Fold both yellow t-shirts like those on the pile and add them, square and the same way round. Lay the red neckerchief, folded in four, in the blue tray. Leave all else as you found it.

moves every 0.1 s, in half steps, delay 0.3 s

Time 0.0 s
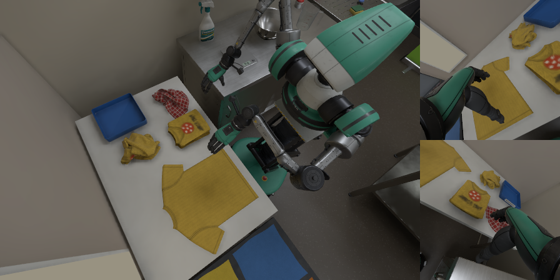C564 R519733445500600499413500451096t515488623i521606624m504606625r487607622l472604602e585620491 L524716355499600500587501549096t515512623i521394624m504394625r487393622l472396602e603689305

hold
B502501501
B508503502
B515506504
B522509506
B529511507
B534513508
R498500498 B538514510
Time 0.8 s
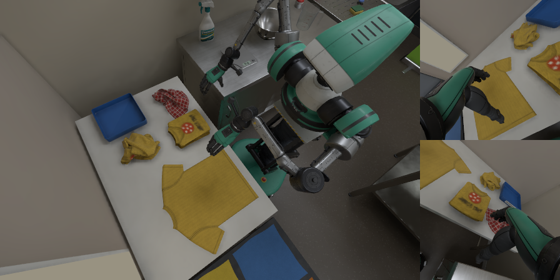C564 R516733441500600499413500450096t515488623i521606624m504606625r487607622l472604602e582621488 L522716352499600500587501549096t515512623i521394624m504394625r487393622l472396602e601689302

B539515511
B540516510
B539516510
B536514509
B531512508
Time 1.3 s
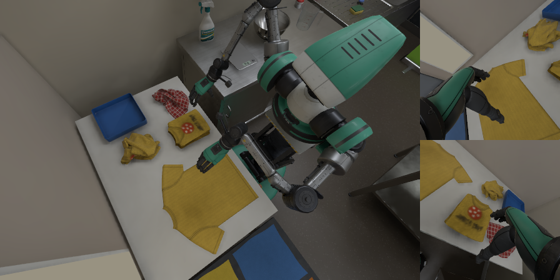C564 R500733419501600499415500447096t515488623i521606624m504606625r487607622l472604602e564620467 L509716329499600500585501552096t515512623i521394624m504394625r487393622l472396602e590689283

B526510507
B519507505
B511504503
hold
hold
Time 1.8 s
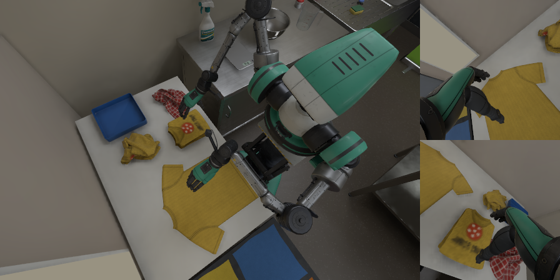C564 R489733402501600500417500445096t515488623i521606624m504606625r487607622l472604602e552620452 L501717313500600500584500555096t515512623i521394624m504394625r487393622l472396602e583689269

hold
hold
hold
hold
hold
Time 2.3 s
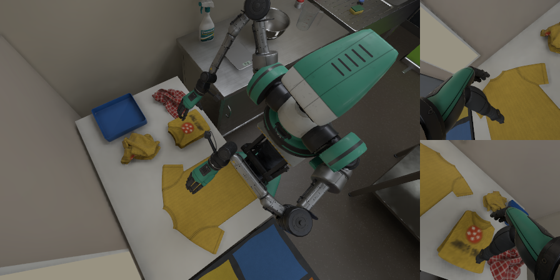C564 R489733401500600499417500445096t515488623i521606624m504606625r487607622l472604602e551620451 L501716312499600500584501555096t515512623i521394624m504394625r487393622l472396602e583689268

Re502508512
Re503512520
Re503516524
Re505518524
Re505522528
